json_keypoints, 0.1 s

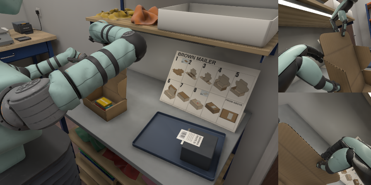R 571 -3 1050, 0 0 -100, 99 -10 0, 0, tips 13 32 104, 17 42 105, 4 42 105. L 560 133 975, -7 -77 -64, -70 49 -52, 64, tips 12 -1 105, 18 -78 106, 3 -77 105. Base. Camera -60 -647 1415, 66 53 -52, 62 -78 -1
{"right": {"points": [571.2, -3.9, 1169.6, 560.8, -2.4, 1049.6, 580.7, -4.5, 1049.5], "thumb": [12.9, 32.4, 103.9], "index": [17.3, 41.7, 105.4], "middle": [4.2, 42.5, 104.9]}, "left": {"points": [568.5, 224.8, 1051.8, 530.6, 153.6, 953.5, 589.4, 111.9, 997.1], "thumb": [12.5, -0.8, 104.6], "index": [17.9, -78.0, 105.8], "middle": [3.4, -77.4, 105.2]}, "base": [0.0, 0.0, 0.000]}

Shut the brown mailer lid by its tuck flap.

{"right": {"points": [570.8, -3.9, 1170.1, 560.2, -2.4, 1050.1, 580.6, -4.4, 1050.0], "thumb": [16.3, 57.5, 91.1], "index": [15.1, 21.7, 95.4], "middle": [3.9, 32.5, 100.0]}, "left": {"points": [566.6, 215.5, 1048.8, 531.1, 142.0, 952.9, 583.0, 103.6, 993.4], "thumb": [12.5, -5.9, 104.4], "index": [17.9, -77.2, 105.7], "middle": [3.4, -75.2, 105.2]}, "base": [0.0, -0.1, 0.000]}
